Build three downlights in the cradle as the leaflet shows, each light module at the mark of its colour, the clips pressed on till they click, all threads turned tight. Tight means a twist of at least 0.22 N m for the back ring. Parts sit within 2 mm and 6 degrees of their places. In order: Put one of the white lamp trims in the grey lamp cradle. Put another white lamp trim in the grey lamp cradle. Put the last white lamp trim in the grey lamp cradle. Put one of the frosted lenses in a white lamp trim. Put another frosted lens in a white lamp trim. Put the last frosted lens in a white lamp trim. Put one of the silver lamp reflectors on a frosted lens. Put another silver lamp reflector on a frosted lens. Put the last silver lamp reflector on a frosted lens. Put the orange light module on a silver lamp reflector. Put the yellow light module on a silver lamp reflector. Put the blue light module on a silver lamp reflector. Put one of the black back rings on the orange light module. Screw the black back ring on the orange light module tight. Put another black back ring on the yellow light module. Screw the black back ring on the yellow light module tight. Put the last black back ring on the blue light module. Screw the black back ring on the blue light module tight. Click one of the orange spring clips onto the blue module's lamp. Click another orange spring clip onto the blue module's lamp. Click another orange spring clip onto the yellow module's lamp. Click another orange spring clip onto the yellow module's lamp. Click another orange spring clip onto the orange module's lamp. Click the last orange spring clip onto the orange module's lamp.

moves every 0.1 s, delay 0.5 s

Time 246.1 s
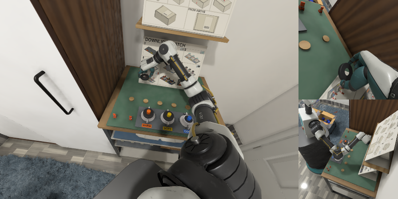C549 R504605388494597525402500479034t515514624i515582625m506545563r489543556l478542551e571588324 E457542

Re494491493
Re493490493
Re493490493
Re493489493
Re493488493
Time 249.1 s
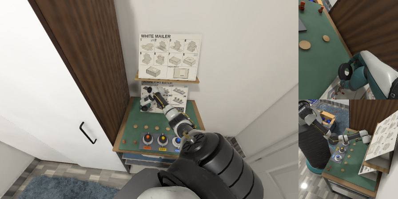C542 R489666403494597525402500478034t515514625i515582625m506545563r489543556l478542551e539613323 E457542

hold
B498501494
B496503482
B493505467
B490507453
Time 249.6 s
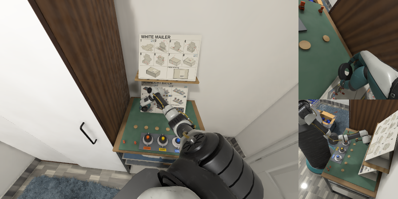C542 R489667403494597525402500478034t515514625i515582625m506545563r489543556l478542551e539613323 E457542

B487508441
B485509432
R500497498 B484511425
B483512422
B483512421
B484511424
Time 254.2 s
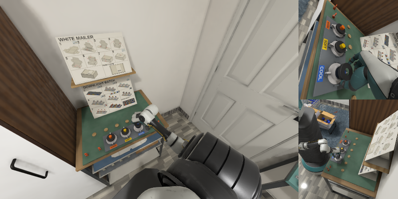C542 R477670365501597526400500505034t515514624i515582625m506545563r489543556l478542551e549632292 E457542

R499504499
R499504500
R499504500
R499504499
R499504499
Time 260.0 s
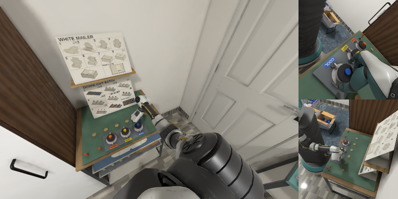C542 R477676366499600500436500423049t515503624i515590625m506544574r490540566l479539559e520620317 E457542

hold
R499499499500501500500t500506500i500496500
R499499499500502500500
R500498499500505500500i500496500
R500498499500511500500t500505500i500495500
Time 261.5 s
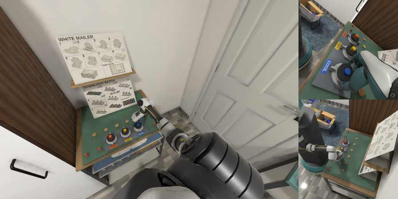C542 R476677367501600500401501490036t515511624i515581626m506544573r490540565l479539559e541628305 E457542

R499499499501558500500m500500497r500500497l500500498
R499499500501558499500t503516498m500500497l500500498
R499499500501559499500m500500497r500501497l500500498
R499499500500559499500
R500499499500560499500m500501498l500501498
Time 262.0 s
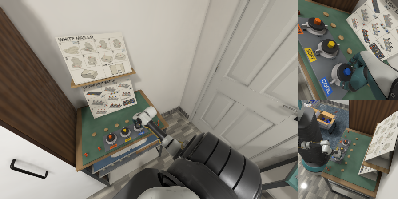C542 R477677367500600499435500576035t514512624i515580625m506544568r490540560l479540555e538637284 E457542

R500499499500560498500
R499499499500560498500m500501498r499501499l500501499
R499499499500559499500
R500499499500560499500
R500499499499560499500
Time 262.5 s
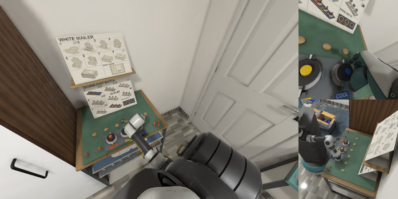C542 R477677367499600499519501598035t515512624i515580625m507544564r490541557l479540552e515638277 E457542

R500498499499544499500
R500498499499522499500
hold
hold
hold
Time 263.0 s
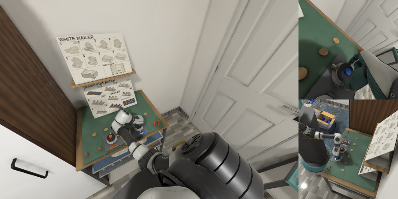C542 R477677367499600501593501536036t515512624i515580625m507545562r490542556l478541551e497628293 E457542

R500498499500499499500t501510499i500490499r500501500
R500498500500495500500t500502500i500498500r500501500
R500498500500476500500t500499500i500502500r500499500
R500498499500456500500t500497500i501504500r500499500
R500499498500442500500t500495500i501504500
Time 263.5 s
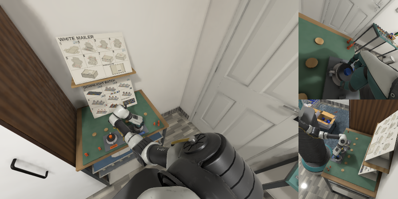C542 R477677367500600500600500507036t515512624i515580625m507545562r490542556l478541551e495625297 E457542

R500498498501440500500t499497500i500503500
R500498499501439500500t500499500i500502500m500499503r500499502l500499501
R500499499501439500500m500498507r500499503l500499503
R499498500501439501500m500499508r500499507
R499499499500439501500m500499507l501499506
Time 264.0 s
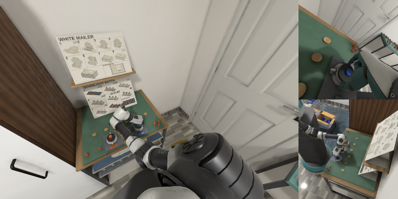C542 R478677367500600499589500545040t515509624i515583625m507545562r490541556l478541551e501632287 E457542

R499498499500441501500m500500505r500500504l501499504
R499498499500442501500r500500502l500500503
R498498499500443501500r500500502l500500502
R498498499500443501500r500500502
R498499499500444501500m500500501
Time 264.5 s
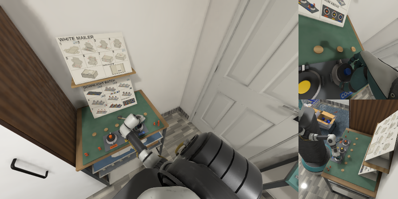C542 R477677367500600500507500600043t515507624i515586625m507543570r490540561l478540554e522639277 E457542

R499498499500443501500
R499498499499442501500
R499497499499443501500
R499497499499441500500
R499497498499440500500
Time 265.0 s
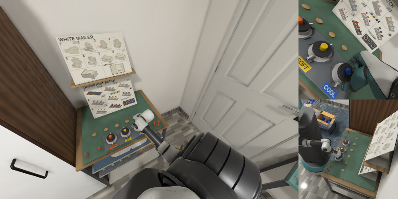C542 R477677367501600501416500554042t515507624i515586625m506543574r490540566l478539559e542635290 E457542

R499497498498441500500
R499497498498441500500
R499497497498451500500
R499496497499472500500
hold
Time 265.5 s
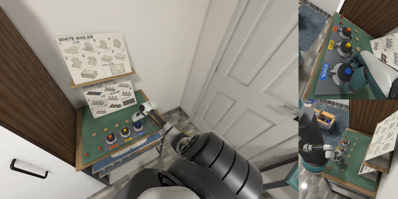C542 R477677367501600501405501468042t515507624i515586625m506543574r490540566l478539559e535626310 E457542

hold
hold
hold
hold
Rt500505500i500495500
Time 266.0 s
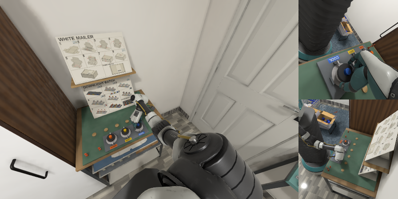C542 R477677366499600500452500412042t515507624i515586625m506543574r490540566l478539559e517619318 E457542

R500498498500502500500
R500498498500505500500t500505500i500495500
R501499499500512500500t500499500i500495500
R500499499500529500500t500503500i500496500
R500499500500546500500t501510500i500492499m500500497r500500498l501500498
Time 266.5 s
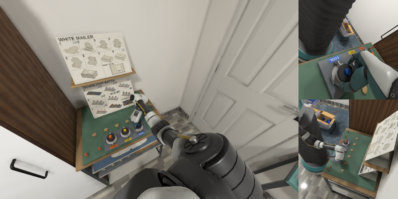C542 R477677366500600500452500412042t515507624i515585625m506543574r490540566l478539559e516618318 E457542

R501499499500557500500t502516499i501487498r500500497
R501498499500559500500m500500497r500500497l501500497
R500498499500559500500t502515498i501485498m500500497r500500497
R499498499501557500500m500500497r500500497l500500498
R499499499501556501500m500500497r500500497l500500498
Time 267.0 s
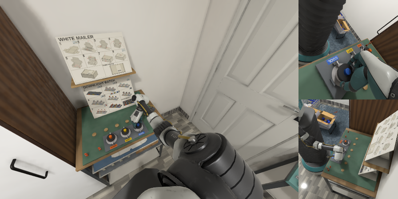C542 R477677366500600500430500429037t514510624i515580626m506543574r490540566l478539559e527623314 E457542

R499499499501556501500m500500497r500500497l500501498
R499499500501557500500
R499498500501558499500m500500497r500501497l500501498
R499498500501557499500
R500499500501558499500
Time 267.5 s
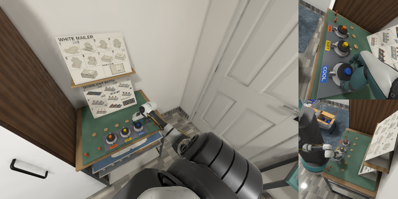C542 R476677367501600499402501519034t515512624i515580625m507543569r490540561l479539555e544632297 E457542

R500499500501560499500m500501498r500501499l500501499
R500499500500560499500
R500498500500560499500
R500498500500560499500m500501499r499501499
R500499499500560498500
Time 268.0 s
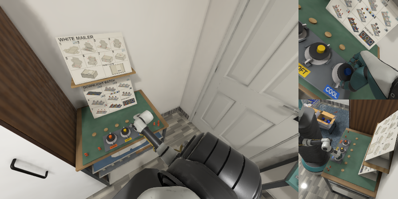C542 R477677367499600499469501595035t515512624i515580625m507543565r490541557l478541552e529639279 E457542

R499499499500559498500
R500498499500560498500
R500498499500560499500
R500498499499544499500
R500497499499522499500
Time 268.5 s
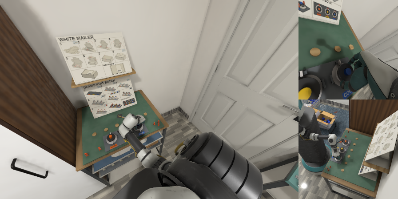C542 R477677367498600500556501583036t515512624i515579625m507545563r490542556l478542551e507635282 E457542

hold
hold
hold
hold
Rt502514499i501487499r500501500
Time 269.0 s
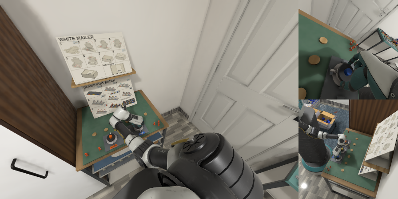C542 R478678367500600500600500508036t514512624i515579625m507545562r490542556l478542551e495625297 E457542

R500498499500499500500t501506500i501494500
R500497499t500499500i500501500r500499500
R500496499500496500500t500497500i500502500r500499500
R500496499501477500500t500496500i500504500
R499498499500456501500t500496500i500504500
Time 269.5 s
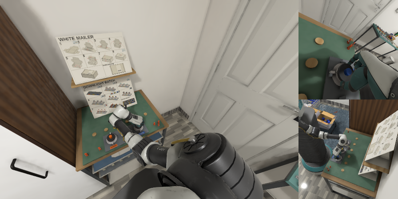C542 R478677367500600500600500507036t515512624i515580625m507545562r490542556l478542551e494625297 E457542

R500500497500443500500t500498500
R500498499501439500500i500502500m500499505r500500503l500499501
R500499499501439500500t500501500m500498507r500499504l501498505
R500499499501439500500m500499508r500499507l500499504
R500499499501439500500m500500506
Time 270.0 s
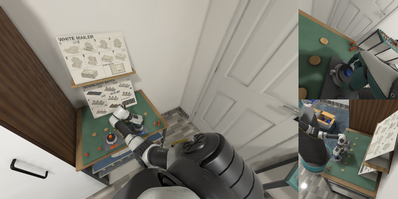C542 R477677367500600499593501536042t515507624i515584625m507545562r490542556l478542551e498629290 E457542

R499499499500439501500m500500504r500500504l500500502
R499498500500440501500m500500503
R499498499500442501500r500500502
R499499499500443501500l500500502
R498499498500444501500
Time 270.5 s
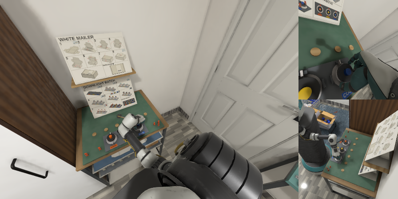C542 R477677367501600500517500598042t515507624i515586625m507543571r490540563l478540556e517638277 E457542

R498499499500444501500
R498498499499443501500l501500501
R499498499499443500500
R499498499499442500500l501499501
R499498499499442501500
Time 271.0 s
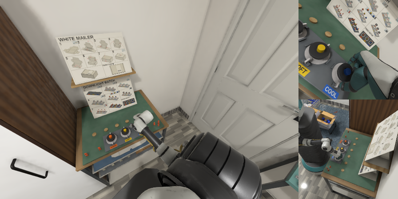C542 R477677367501600500427500569042t515507624i515586625m507543574r490540566l478540558e540636286 E457542

R500497499498441501500
R500497498498440500500
R499497498499440500500
R499497497499451500500
R500497497498472500500
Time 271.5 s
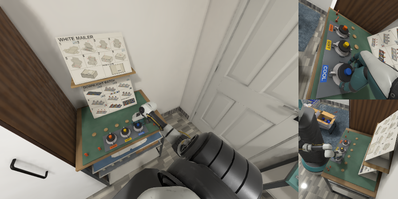C542 R476677367501600501402501479042t515507624i515586625m507543574r490540566l479539560e539628306 E457542

R501497497
hold
hold
hold
hold
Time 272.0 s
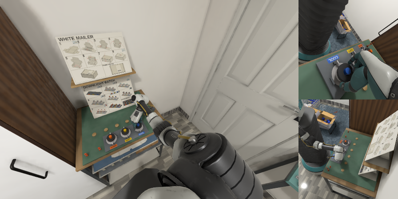C542 R477677366499600500451500413042t515507624i515586625m507543574r490540566l479539560e517619318 E457542

R499498499501501499500t500505500i500495500
R500498499501503499500
R500498498500506500500t500505500i500495500
R501499498500511500500t501500500i500499500
R500499499500528500500t501505500i500494500m500500499r500500499l500500499
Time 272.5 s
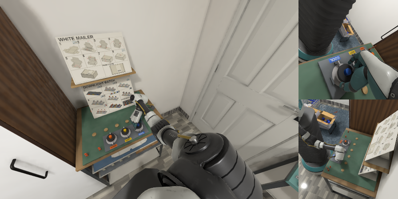C542 R477677366499600499452499412042t515507624i515586625m507543574r490540566l479539560e516618318 E457542

R500499499500546500500t502511499i501489499m500500497r500500497l500500497
R501499499500557500500t501515499i501486499l501500497
R501498499501560501500i501487498m500500497r500500497
R500498499501558501500t501515499i501485498m500500497r500500497l501501497
R499498499500557501500m500500497
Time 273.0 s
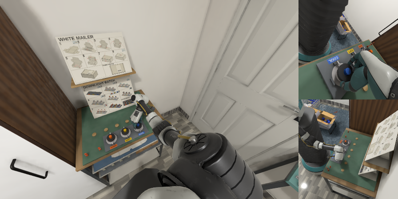C542 R477677366500600500437500423037t515510624i515581626m507543574r490540566l479539560e521621316 E457542

R498499499500557500500t502515498m500500497r500500497l500500498
R499499500501557500500m500500497r500501497l500500498
R499499500501557500500
R499498500501557500500m500500497r500501498l500501498
R499499500501558499500
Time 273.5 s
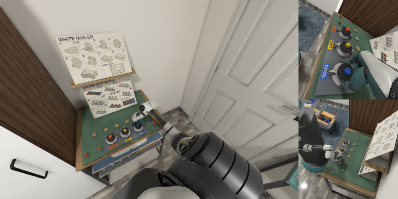C542 R476677367500600499400500509035t514512624i515580625m507544569r490540561l479540555e543630301 E457542

R500499500501558499500m500501498r500501498
R500499500501559499500
R500499500501559499500m500501499r499501499l500501499
R499499499500559499500
R499499499500559499500
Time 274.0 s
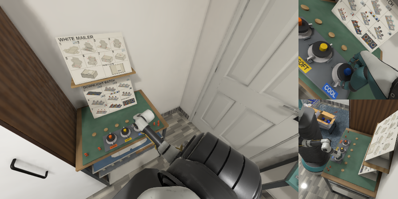C542 R477677367499600499451501587035t514512624i515580625m507544564r490541558l479541552e534638281 E457542

R500499499500560499500
R500499499500560498500
R500498499499560498500
R500498499499559499500
R500498499500544499500
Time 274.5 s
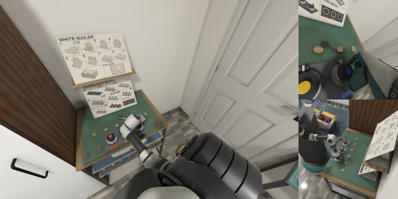C542 R477678367499600500547501588035t514512624i515580625m507545563r490542556l478542551e511637279 E457542

R500498499500522499500
Rt504516499r500501499
hold
hold
Rt501510499i500491499
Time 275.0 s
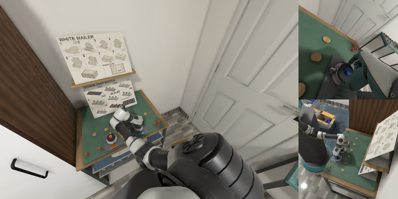C542 R478678367500600501600500510035t514512624i515580625m507545563r490542556l478542551e496626295 E457542

R500498499500499500500t499502500i500498500
R500496499t499498500i500502500
R500495499500496500500t500497500i501504500
R500496499500477500500t500496500i500504500
R500498499500456500500i500503500
R500499498500443500500t500499500i500502500m500499505r500498504l500499504
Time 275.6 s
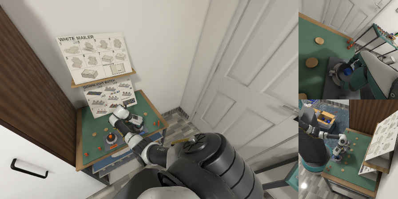C542 R478678367500600500600500508036t515511624i515580625m507545563r490543556l478542551e495625297 E457542

R500498499501440500500m500498507r500499503l500499503
R500499499501439500500i500501500m500499507r500498506l501498506
R500499499501439500500m500500506r500499504l500499503
R499498500501440500500l500500503
R499499499500440500500r500500502l500500502
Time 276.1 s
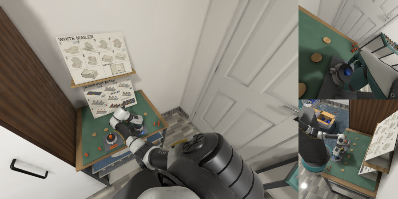C542 R478677367500600499589501545043t515507624i515585625m507545563r490543556l478542551e502632286 E457542

R499499499500441501500m500500501r500500502
R499499499500442501500r500500502
R498498499500443501500r500500502l501500501
R498498499500444501500r500500502
R498498499499444501500
